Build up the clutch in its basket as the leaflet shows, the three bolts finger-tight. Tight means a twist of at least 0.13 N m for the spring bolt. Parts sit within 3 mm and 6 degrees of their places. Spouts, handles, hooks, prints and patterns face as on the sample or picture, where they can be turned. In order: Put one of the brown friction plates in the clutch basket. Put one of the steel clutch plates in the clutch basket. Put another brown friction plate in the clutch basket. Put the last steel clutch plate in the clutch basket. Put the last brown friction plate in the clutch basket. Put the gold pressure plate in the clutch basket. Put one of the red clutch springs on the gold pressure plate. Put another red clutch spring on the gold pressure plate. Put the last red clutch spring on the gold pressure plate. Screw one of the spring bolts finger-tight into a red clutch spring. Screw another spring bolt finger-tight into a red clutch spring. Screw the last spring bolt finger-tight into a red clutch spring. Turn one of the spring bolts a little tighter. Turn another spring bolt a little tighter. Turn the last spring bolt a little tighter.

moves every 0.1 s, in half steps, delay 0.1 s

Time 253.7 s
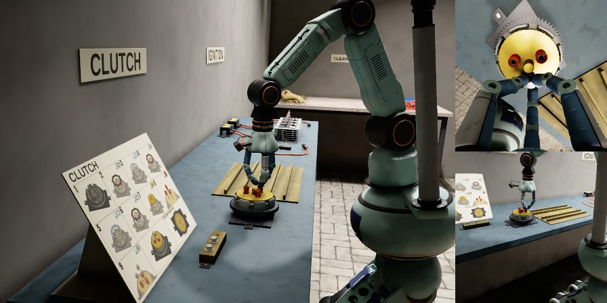C514 R529594554500600500490500599009t500487646i511503646m490509646e590478581

hold
Ri483502492m510482490
R502502500500506500500t501515492i480500490m513480487
R502502499500534500500t501519489i475497485m519476482
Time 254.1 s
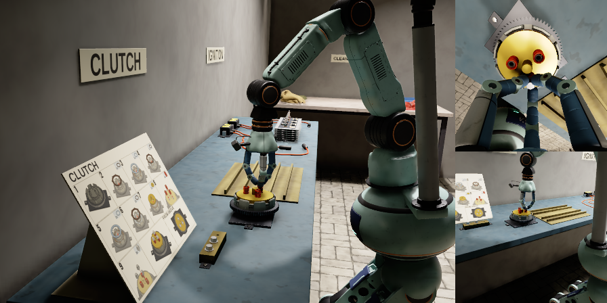C514 R528594554500600500494500600009t500487646i511502645m490509646e590478581

R502502499500564500500t501520488i474497484m519476481
R504502499500578500500i473498484m519474481
R504502499500576500500t501519489i472500484m518473481
R504502499500548500500t501518489i471501484m517472481
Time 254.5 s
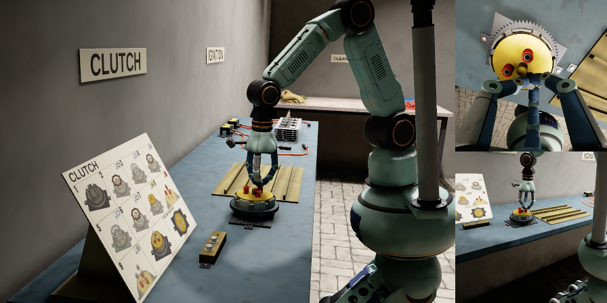C514 R528594554500600500539500592008t500489645i511501645m491511646e590478581

R504502499500518500500t501518489i471502484m517471480
hold
Rt501519489i472503485m516470480
Rt501515492i484493490m515478485
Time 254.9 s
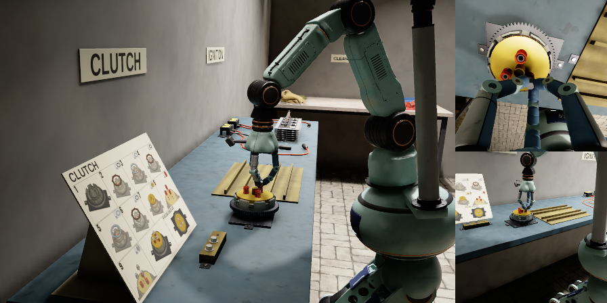C514 R529595555500600500552500586009t500487646i504512645m491510646e590478581

Rt500505498i502494500m506495497
R501500504t500496501i519503510m499516505
Rt500490502i529509511m490515505
Rt500489501i533509511
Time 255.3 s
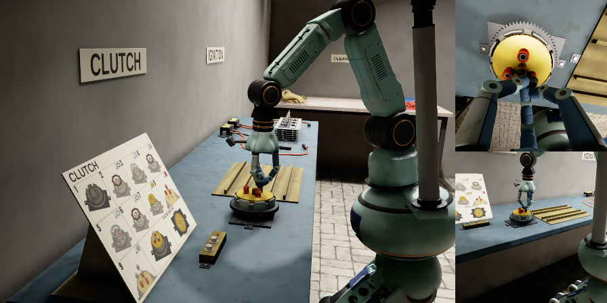C514 R529594554500600500552500585008t500487646i494510639m488498644e590478580

Rt500491501i532507508m494511502
Rt500496500i517499502m497505500
Ri501496500
R500498500t500501500i494495499
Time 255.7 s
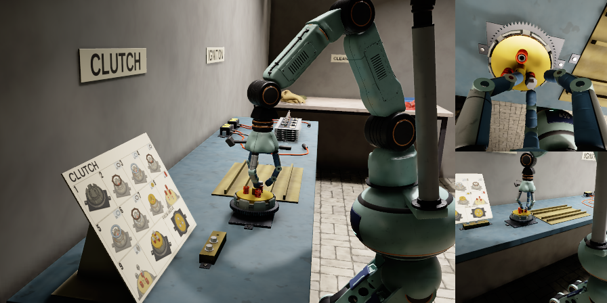C514 R529595554500600500552500586034t500477647i527514648m481511646e590478581

R500482500
R499466498500498500500i495498499
R494464484500486500500
R485472470500472500500
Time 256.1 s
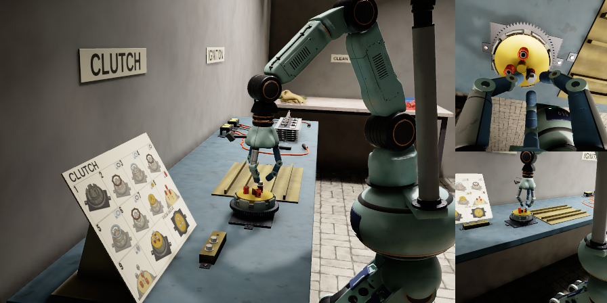C514 R529590554500600500550500587028t500478647i520511647m481511646e592477581

R477484460500464498500
R474494455500462498500
R475500451500462500500
R477500451500464500500
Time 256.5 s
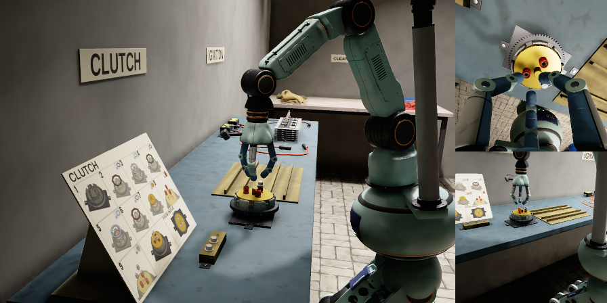C514 R523587543501600501522499598028t500478647i519511646m481511646e588480577

R476502453498464500500
R476502453498462500500
R474500453500462502500
R474500453500464502500
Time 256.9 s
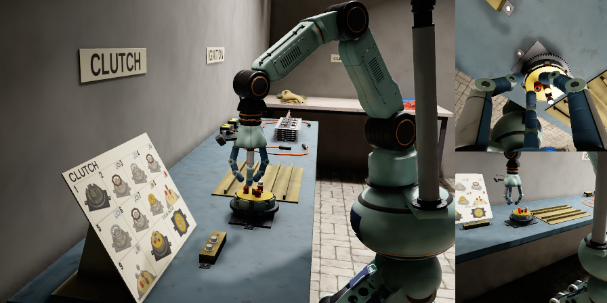C514 R518587534501600500497500600028t500478647i519511646m481511646e584483573

R475502451498464500500
R477502451498462500500
R476500453500462500500
R474500455500464500500
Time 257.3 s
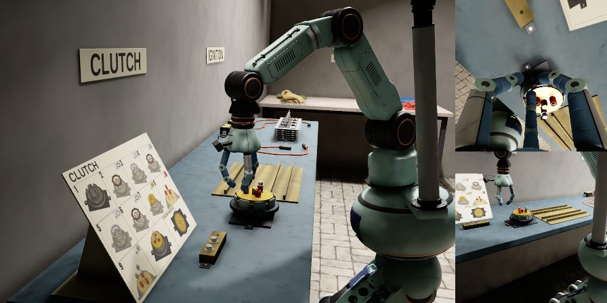C514 R512587522501600501465500594028t500478647i519511646m481511646e577489565

R474502453500464500500
R477502451500464500500
R475502451498462500500
R474502453498462500500
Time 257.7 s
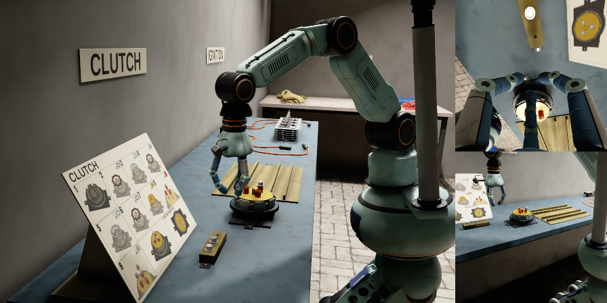C514 R506587512501600501440500580028t500478647i519511646m481511646e572496558

R476508455500464502500
R478514456500464502500
R480522456500464500500
R479528460498464500500
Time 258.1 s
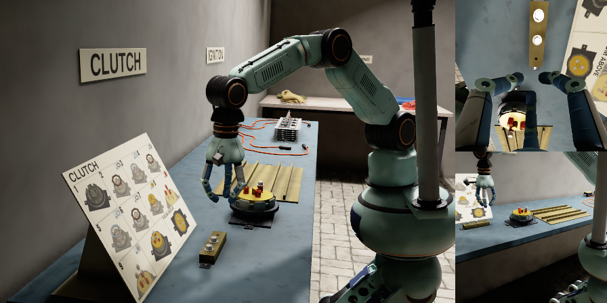C514 R502589503500600501423500563028t500478647i519511646m481511646e568502553

R480536464498462500500
R485540470500462500500
R488542474500466500500
R489540479500468502500
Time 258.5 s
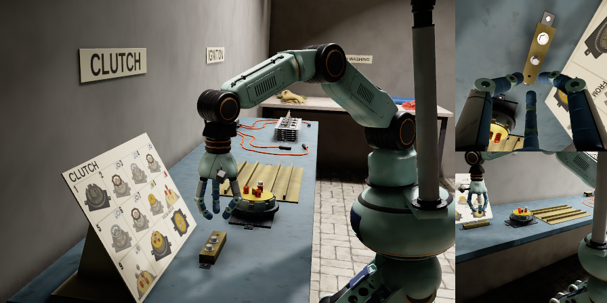C514 R497598495501600501407500536028t500478647i519511646m481511646e563514546

R492532484500474502500
R495522488500482500500
R497512493
R499504498498498500500
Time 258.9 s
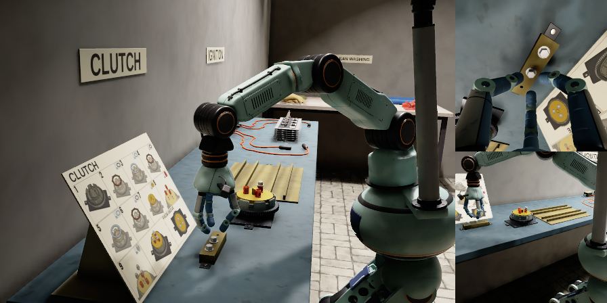C514 R496603492500600501403500523028t500478647i519511646m481511646e561518543

hold
hold
R502516500500500502500
R502532500
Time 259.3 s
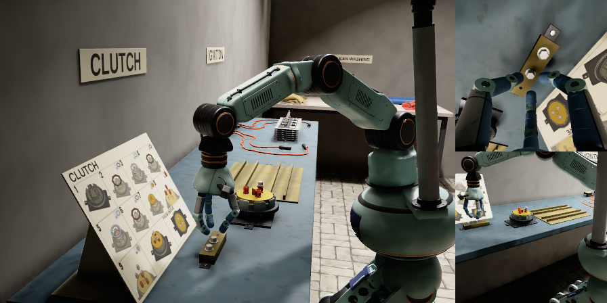C514 R496604492500600500403500523028t500478647i519511646m481511646e561518543

R502532500
R502524500
R500512500
hold
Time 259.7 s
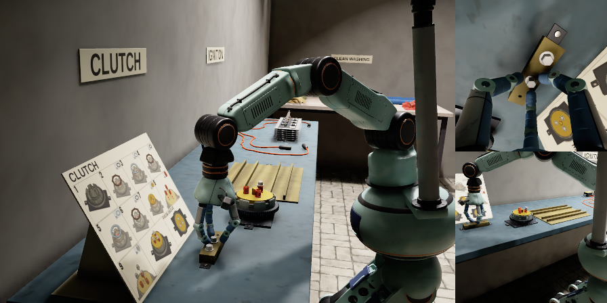C514 R496609492500600500403500523028t500478647i519511646m481511646e561520543

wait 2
Rt500505500i496498500m503498500
hold
Rt500505500
Rt500505500i496498500m504498500
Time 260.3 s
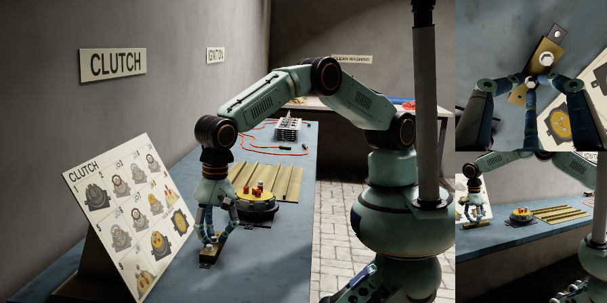C514 R496609492500600500403500523021t500482647i516509646m483510646e561520543

Rt500501500i496498500
Ri496498500m503498500
Ri496497500m504498500
Ri501500500
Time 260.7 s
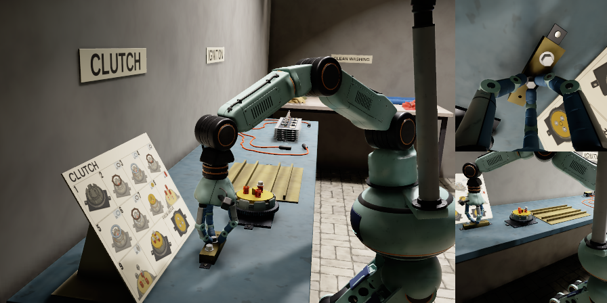C514 R496609492500600500403500523016t500484647i513508647m486508646e561520543

Ri501500500m504498501
Rm504498500
Rm502499500
Rt500504498i495497497m503498497
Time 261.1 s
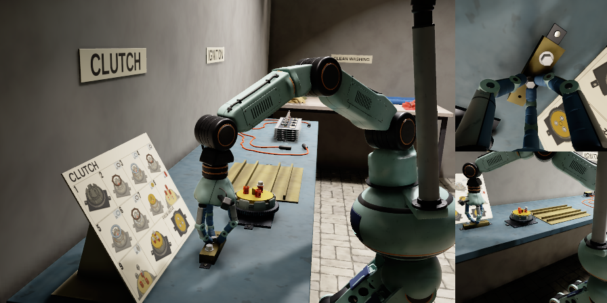C514 R496609492500600500403500523013t500483647i513507647m489506647e561520543

Rt500507497i491496496m505497496
hold
Rt500504498i494497497m503498498
hold
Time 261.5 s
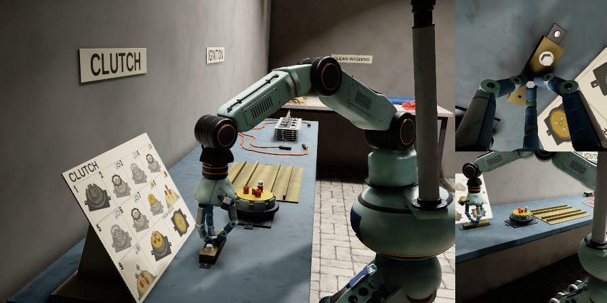C514 R496609492500600500403499523010t500485646i511507646m490506646e561520543

R500496500t500503499m504498498
R500490500i495496498
R500482500
R500478500
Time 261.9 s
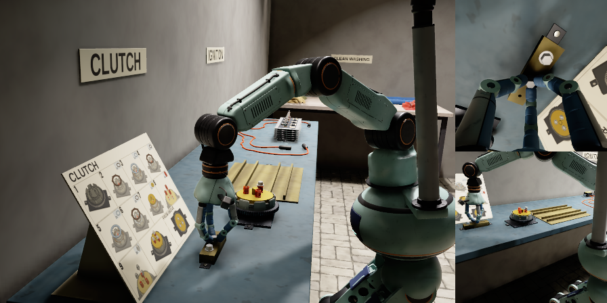C514 R496608492500600500403500523010t500485646i511507646m490506646e561520543

R500478500
R500480500
R500486500
hold
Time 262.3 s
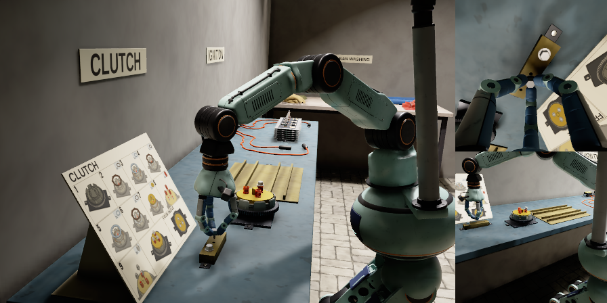C514 R496604492500600500403499523010t500485646i511506646m490506646e562518544

R500498500
hold
hold
R504494511500484500500
R508488520500468500500
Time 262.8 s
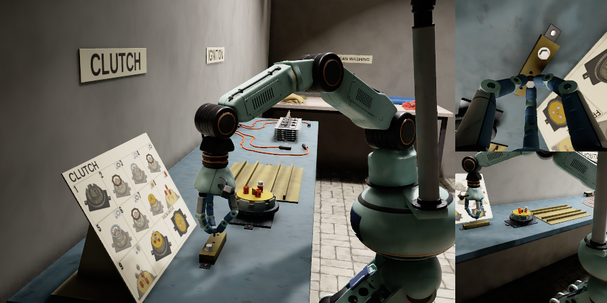C514 R496603493500600500402500521010t500485646i511506646m490506646e562518544

R510484527500462500500
R510486525500462500500
R510486525500462498500
R510486525500462498500
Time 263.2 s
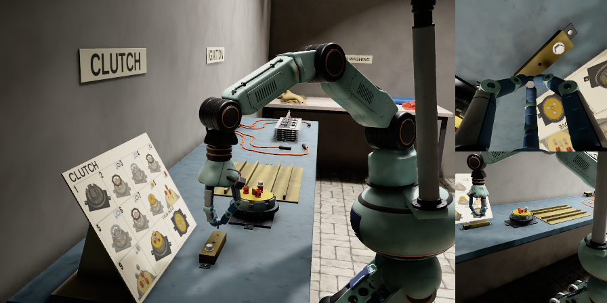C514 R499600498499600500400499493010t500485646i511506646m490506646e564511547

R508486527500462500500
R509484525500462500500
R509484525500462498500
R509486525500464498500
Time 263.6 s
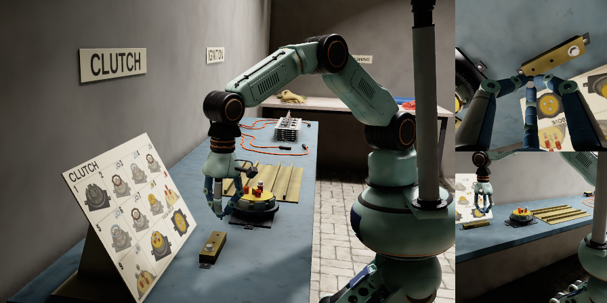C514 R501596504500600500407499464010t500485646i511506646m490506646e566506551

R510486525500464500500
R510486525500462500500
R509484525500462500500
R509486525500462498500
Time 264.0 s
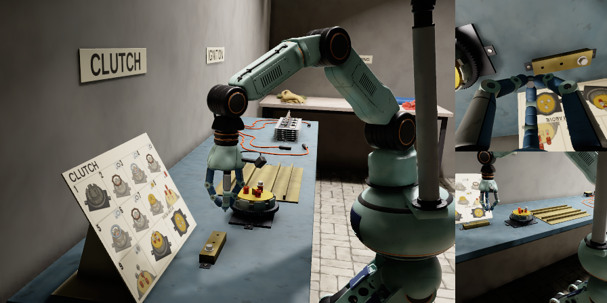C514 R503594509500600500421500439010t500485646i511506646m490506646e568501555

R509486525500462498500
R509486525500462500500
R510484525500462500500
R510486525500464500500
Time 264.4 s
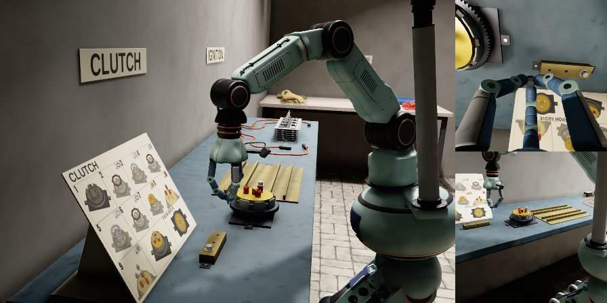C514 R505590515500600499441500419010t500485646i511506646m490506646e571497559

R509486525500464500500
R509486525502462500500t500504498i495495497m503499499
R510486525502462500500
R510488527500462498500
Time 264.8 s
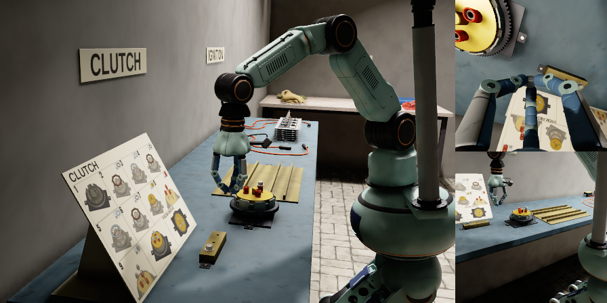C514 R507587520499600500467500406010t500485646i511506646m490506646e574493563

R510488527500462498500
R510490527500464500500
R510490527500462500500
R510492527500462500500
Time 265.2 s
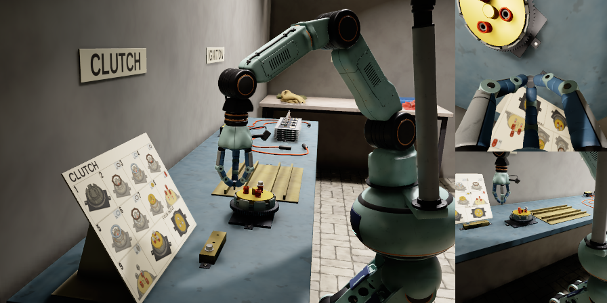C514 R510585527500600500498500400010t500485646i511506646m490506646e577488567

R510492527500462500500
R510494527500462498500
R512496529500462498500
R512496529500462500500
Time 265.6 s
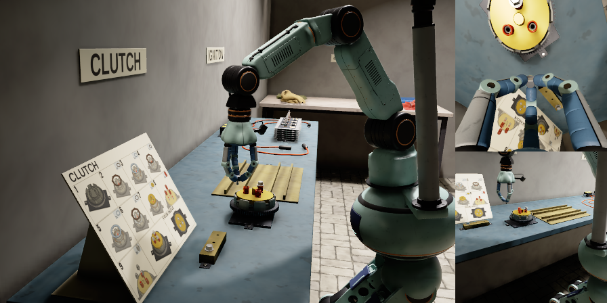C514 R512584533500600500527500404010t500485646i511506646m490506646e580486571

R512496528500462500500
R510498527500464500500
R510500529500464500500
R512500528500462500500
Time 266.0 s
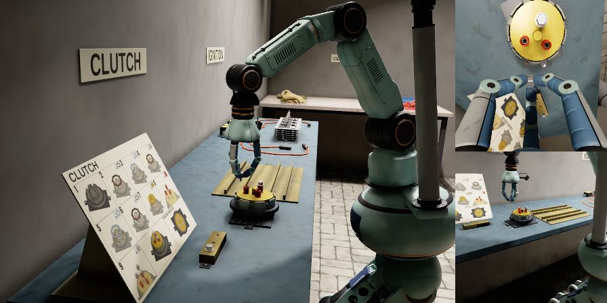C514 R514583539500600500553500415010t500485646i511506646m490506646e583483574

R512500528502462500500
R512502529502462500500i494496497
R510504529500462500500
R510504527500462498500
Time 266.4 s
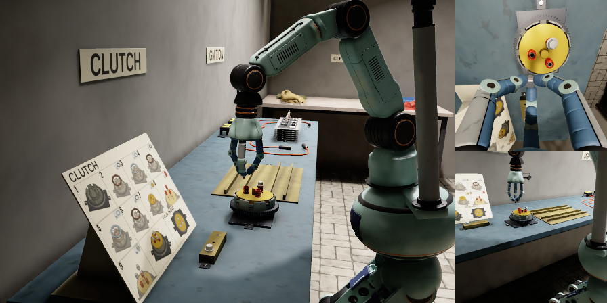C514 R517584545500600500573500432010t500485646i511506646m490506646e585481576

R510508525500464498500
R509514523500466500500
R506522518500476500500
R504528511500490500500
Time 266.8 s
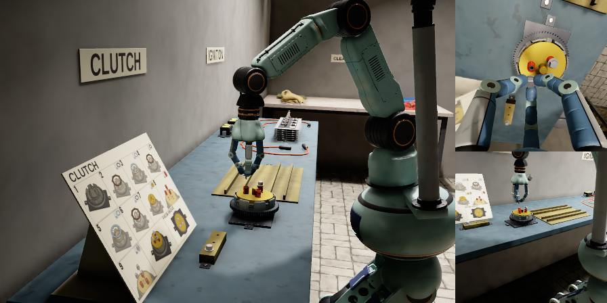C514 R519586550500600500588500453010t500485646i511506646m490506646e587480579

R503520503500498500500
hold
hold
hold
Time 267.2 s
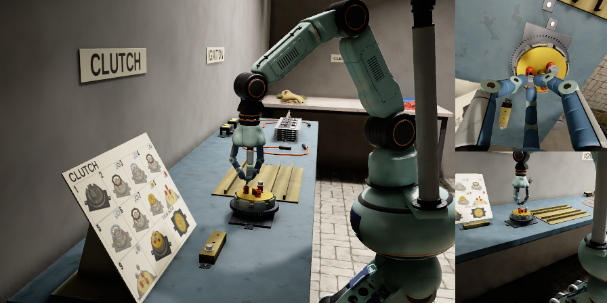C514 R519589551500600500590500455010t500485646i511506646m490506646e586481579

R498504500
R498510500
R498514500500498500500
R500514502
